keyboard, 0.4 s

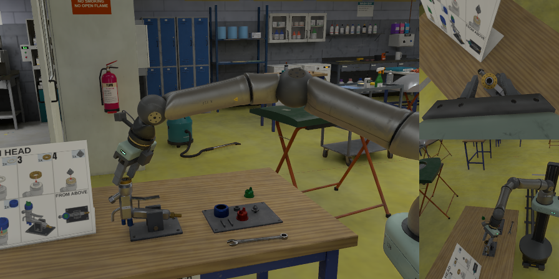R -244 358 956, -45 87 23, 46 0 89, 50. Base. Camera 1383, -1 26 97, 100 2 0

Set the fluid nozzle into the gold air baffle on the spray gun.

> d34 r14 w8 q1 x15
